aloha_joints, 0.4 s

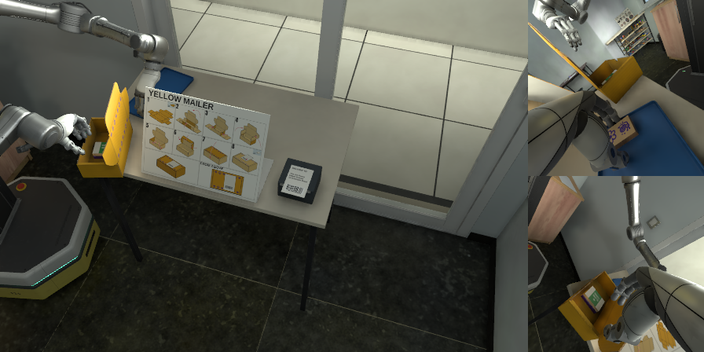R joints 50 64 -48 124 98 -56 -48, 548 -143 992, 24 15 -96, -24 97 9, 44, tips 14 20 134, 25 81 136, 7 81 136, -11 82 132. L joints 44 38 -37 76 95 -81 -77, 646 203 814, 1 -10 -100, 25 96 -9, 52, tips 13 -17 134, 25 -85 135, 7 -85 135, -11 -86 132. Torso joints 751. Base. Camera 1190 -1081 2090, -5 61 -79, 100 7 -1
[0.765, 0.667, -0.642, 1.321, 1.660, -1.419, -1.336, 0.50, 0.013, -0.017, 0.134, 0.025, -0.085, 0.135, 0.007, -0.085, 0.135, -0.011, -0.086, 0.132, 0.876, 1.118, -0.833, 2.159, 1.716, -0.973, -0.835, 0.43, 0.014, 0.020, 0.134, 0.025, 0.081, 0.136, 0.007, 0.081, 0.136, -0.011, 0.082, 0.132, 0.751, 0.000, 0.000, 0.000]

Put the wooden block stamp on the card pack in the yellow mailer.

[0.766, 0.676, -0.670, 1.361, 1.604, -1.402, -1.291, 0.50, 0.013, -0.017, 0.134, 0.025, -0.085, 0.135, 0.006, -0.085, 0.135, -0.011, -0.086, 0.131, 0.876, 1.118, -0.833, 2.159, 1.716, -0.973, -0.835, 0.43, 0.014, 0.020, 0.135, 0.025, 0.081, 0.136, 0.007, 0.080, 0.136, -0.011, 0.082, 0.132, 0.751, 0.000, 0.000, 0.000]
